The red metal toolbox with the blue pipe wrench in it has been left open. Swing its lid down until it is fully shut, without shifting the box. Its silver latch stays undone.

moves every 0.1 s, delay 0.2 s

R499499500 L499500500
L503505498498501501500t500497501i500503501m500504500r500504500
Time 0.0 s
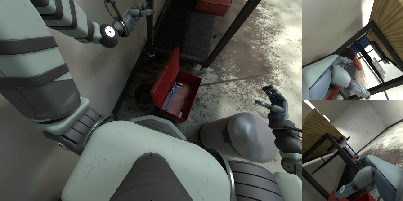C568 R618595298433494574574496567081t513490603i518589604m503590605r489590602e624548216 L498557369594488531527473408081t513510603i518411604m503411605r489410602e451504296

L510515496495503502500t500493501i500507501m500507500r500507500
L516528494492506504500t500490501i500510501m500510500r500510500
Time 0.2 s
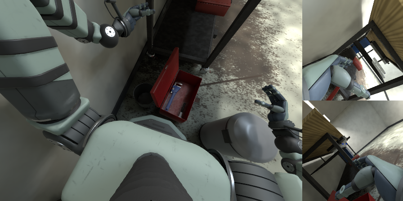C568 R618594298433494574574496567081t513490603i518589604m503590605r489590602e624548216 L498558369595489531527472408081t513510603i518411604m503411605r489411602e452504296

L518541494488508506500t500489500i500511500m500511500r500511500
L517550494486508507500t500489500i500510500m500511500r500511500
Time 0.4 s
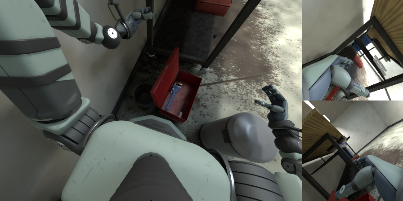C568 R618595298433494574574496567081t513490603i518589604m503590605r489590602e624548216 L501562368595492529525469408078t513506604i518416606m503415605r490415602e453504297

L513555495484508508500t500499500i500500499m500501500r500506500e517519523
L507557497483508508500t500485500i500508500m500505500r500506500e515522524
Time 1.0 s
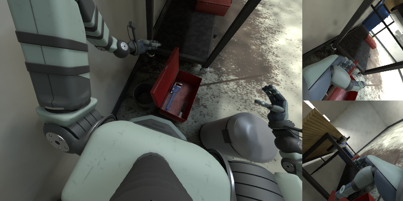C568 R618595298433494574574496567081t513490603i518589604m503590605r489590602e624548216 L508596365598514511517443420050t513490605i518428605m503427605r490428602e461515310

L491557503483503508500t500498500i500502500m500501500
L490557503482502509500t500507500i500496500e508534520
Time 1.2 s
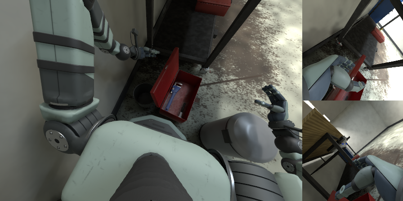C568 R618595298433494574574496567081t513490603i518589604m503590605r489590602e624548216 L506609365598520506518434427046t513489605i518432605m503429605r490429602e462521315

L490557503482501509500m500498500e510536518
L491557503481500510500
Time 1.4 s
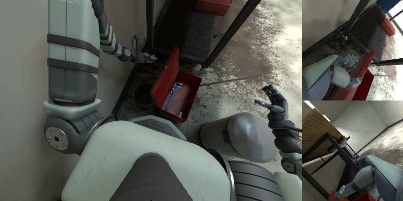C568 R618594298433494574574496567081t513490603i518589604m503590605r489590602e624548216 L505621366596526501521426436033t513480604i518437605m503431605r490429602e463528320

L494557503480498511500t500503500
L501555502478497512500
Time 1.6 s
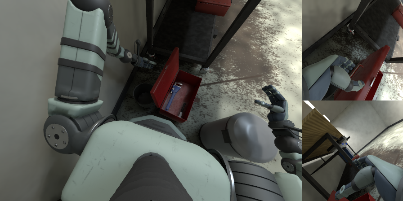C568 R618595298433494574574496567081t513490603i518589604m503590605r489590602e624548216 L502633366594533496525420446047t513490604i518431605m503430605r490429602e465535324

L509552500477496513500
L514541499483496511500
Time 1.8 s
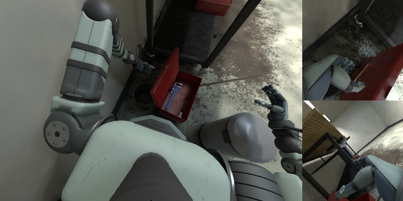C568 R618595298433494574574496567081t513490603i518589604m503590605r489590602e624548216 L502648367591541490535414463049t513491604i518430605m503430605r490429602e467548328

L517527498492498506500
L514513498498499501500
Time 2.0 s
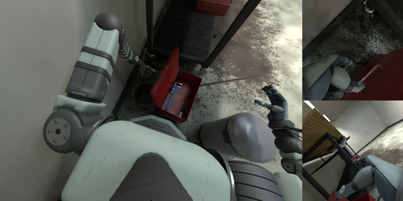C568 R618595298433494574574496567081t513490603i518589604m503590605r489590602e624548216 L504656367588546487542413475049t513492604i518430605m503430605r490429602e468552329

L507505498
hold
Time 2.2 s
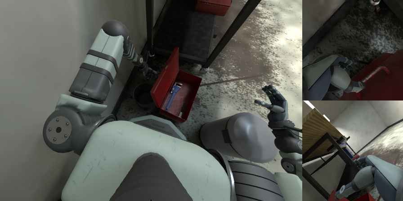C568 R618595298433494574574496567081t513490603i518589604m503590605r489590602e624548216 L508662366587548486544413479049t513492604i518430605m503430605r490429602e471558329

hold
hold
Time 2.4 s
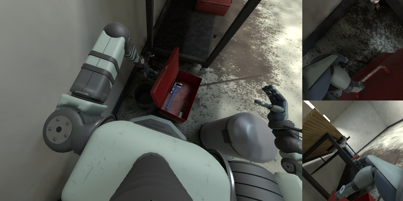C568 R618595298433494574574496567081t513490603i518589604m503590605r489590602e624548216 L508662366587547486544413479049t513492604i518430605m503430605r490429602e471559329

hold
hold
L499498500
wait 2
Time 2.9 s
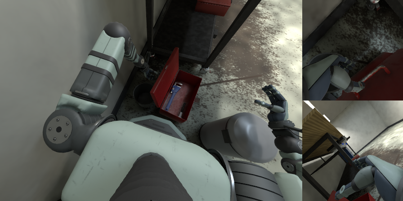C568 R618595298433494574574496567081t513490603i518589604m503590605r489590602e624548216 L508662366587547486544413479049t513492604i518430605m503430605r490429602e471559329

hold
L505502497t500497500i500502500m500502500r500502500
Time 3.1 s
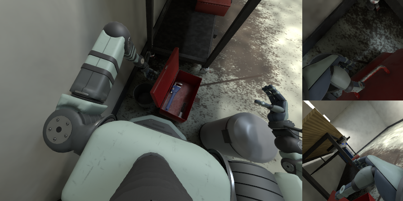C568 R618595298433494574574496567081t513490603i518589604m503590605r489590602e624548216 L508662366587547486544413479049t513492604i518430605m503430605r490429602e471558329

L512505495t500494500i500505500m500505500r500505500
L516507494
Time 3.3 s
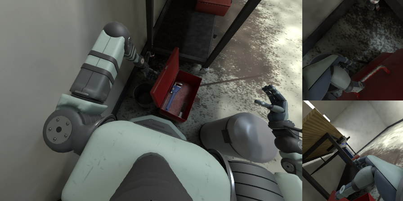C568 R618595298433494574574496567081t513490603i518589604m503590605r489590602e624548216 L508662366587547487544413479049t513492604i518430605m503430605r490429602e471558329

L517508494t500495500i500505500m500505500r500505500
L517508494t500496500i500505500m500505500r500505500
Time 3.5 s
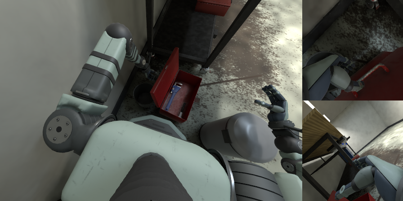C568 R618595298433494574574496567081t513490603i518589604m503590605r489590602e624548216 L512663365587547486544413479041t513487604i518434605m503434605r490433602e474560329

L517508495t500496500i500505500r500505500
L515507497t500496500i500505500m500504500r500505500
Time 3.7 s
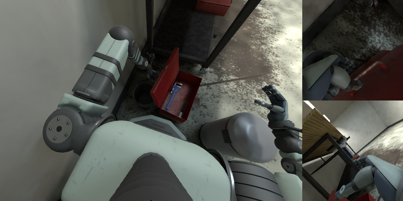C568 R618595298433494574574496567081t513490603i518589604m503590605r489590602e624548216 L515665364587547486544413479038t513486604i518436605m503435605r490435602e475560328

L512506497t500496500i500505500m500504500r500505500e510510497
L507503498t500496500i500505500m500504500r500505500
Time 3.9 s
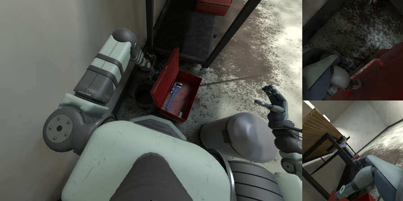C568 R618595298433494574574496567081t513490603i518589604m503590605r489590602e624548216 L518667363587547486544413478032t513484604i518439605m504438605r490438602e477562328

Lt500496500i500505500m500504500r500505500
Lt500497500i500505500m500504500r500505500
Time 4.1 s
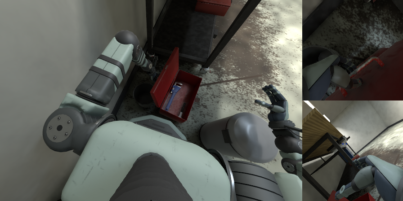C568 R618594298433494574574496567081t513490603i518589604m503590605r489590602e624548216 L520668363587548486544413479027t513481604i518442605m504440605r490441602e478563327

L500500499500501500500t500497500i500505500m500504500r500505500
Lt500496500i500505500m500504500r500505500
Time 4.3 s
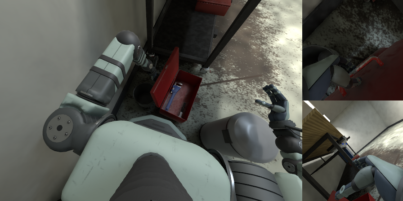C568 R618594298433494574574496567081t513490603i518589604m503590605r489590602e624548216 L521667363587548487544413479022t513479604i518445605m504443605r490444602e479563327

Li500505500m500504500r500505500
L499499500t500496500i500505500m500504500r500505500
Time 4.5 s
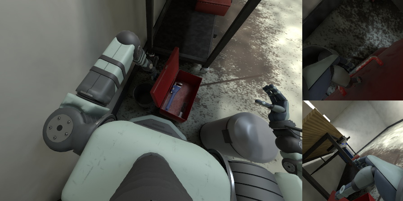C568 R618594298433494574574496567081t513490603i518589604m503590605r489590602e624548216 L521667363587548486544413478018t513477604i518448605m504445605r490447602e479564327

Lt500496500i500506500m500504500r500505500
Lt499496500i500506500m500504500r500505500
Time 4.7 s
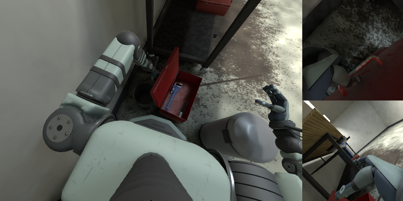C568 R618594298433494574574496567081t513490603i518589604m503590605r489590602e624548216 L521668362587548486544413478012t513475604i518451606m504448605r490450602e479564327

Lt499496500i500506500m500504500r500505500
Lt500496500m500505500r500505500
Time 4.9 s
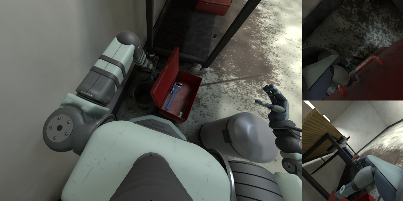C568 R618594298433494574574496567081t513490603i518589604m503590605r489590602e624548216 L521667363587548486544413478007t513472604i518455606m504450605r490453602e479564327

L501499500t500495500m500505500
L506493497500499500500t500495500m500505500
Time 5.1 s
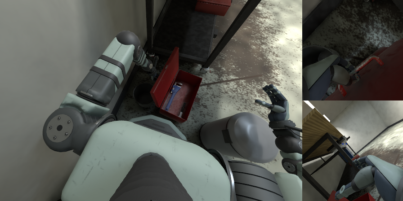C568 R618594298433494574574496567081t513490603i518589604m503590605r489590602e624548216 L521667363587548486544413478004t512471604i518456606m504452605r490456602e479564327

L514486493499498500500t500495500m500504500
L523482488499497500500t500498499i500505498m500500499r500501500
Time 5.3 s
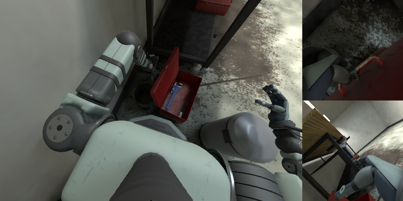C568 R618594298433494574574496567081t513490603i518589604m503590605r489590602e624548216 L521667362587548486545413479000t513467605i518456606m504456605r490458602e480563327

L528482485499496501500t501491496i499510496m500501498r500504500
L531485483498496501500t502484493i498514495m500502498
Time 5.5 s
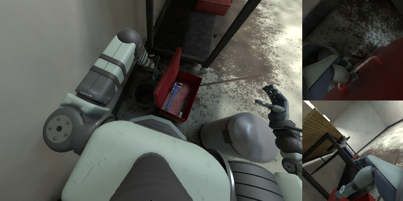C568 R618594298433494574574496567081t513490603i518589604m503590605r489590602e624548216 L526664360587548488545413481000t512467605i518456606m504458605r490458602e482559325

L532489483498496501500t503480491i498513494m500504498e514490491
L531494483498496501500e511495493
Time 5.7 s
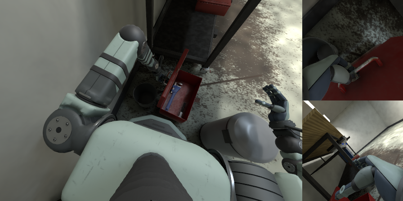C568 R618594298433494574574496567081t513490603i518589604m503590605r489590602e624548216 L532661357587548490546413483000t512466604i518459605m504458604r489461603e486556323

R499499499 L532498483499496501500e508501496
L532503483499496501500t503484493e506509499
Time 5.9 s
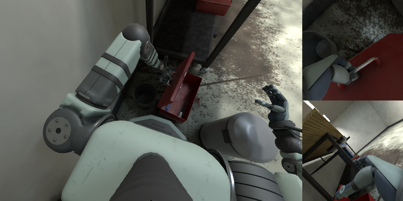C568 R618595298433494574574496567081t513490603i518589604m503590605r489590602e624548216 L539660354587549491548413486000t512464603i519459605m503459603r490462602e489555321

L531508483498496500500e505514499
L529512484498496500500e507519498
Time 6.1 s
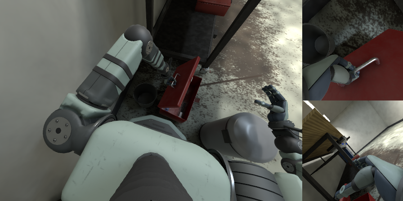C568 R618595297433494574574496567081t513490603i518589604m503590605r489590602e624548216 L545660351586550493549414487000t512464603i519460605m503459603r490463602e489555321

L527516485498496501500t504484493e510525497
L522518487499496501500e509527497
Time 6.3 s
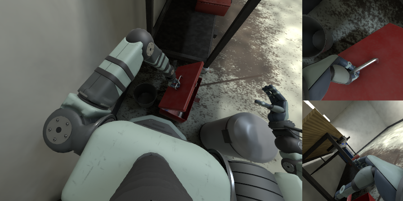C568 R618594297433494574574496567081t513490603i518589604m503590605r489590602e624548216 L552662348587550494549413490000t512464603i519460605m503459603r490462602e490558321

Re500500500 L518519490499497500500e507527496
L513518492499497500500i497513494e505525496
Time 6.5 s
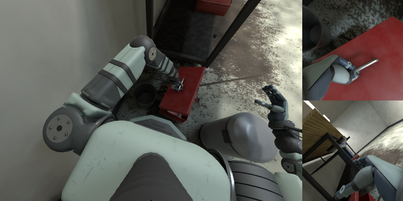C568 R618595297433494574574496567081t513490603i518589604m503590605r489590602e624548216 L559667344586550496550414493000t512464603i519459605m503459603r490462602e493565320

L509516495e503522496
L506513496500498500500
